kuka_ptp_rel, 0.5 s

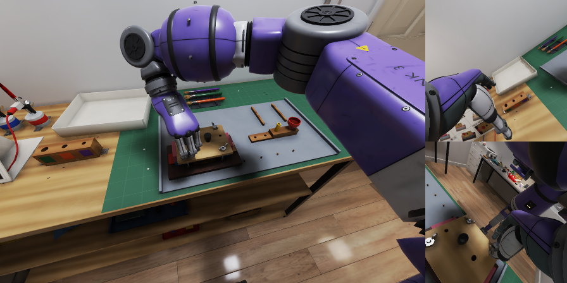R joints 128 11 -99 77 126 -110 -131, 439 -22 124, 1 0 -100, -94 -33 -1, 21, tips 15 29 124, 21 65 125, 4 65 126, -13 66 122. L joints 142 75 -73 106 87 -93 30, 477 353 327, 0 0 -100, -100 0 0, 96, tips 15 12 123, 21 -106 124, 4 -106 125, -13 -107 122. Torso joints 384. Base. Head -14 48. Camera 177 -19 422, 65 -16 -74, -24 -97 0

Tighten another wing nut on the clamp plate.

R: PTP_REL {A1 -2.38, A2 0.62, A3 -0.45, A4 0.24, A5 -1.31, A6 2.39, A7 1.64}
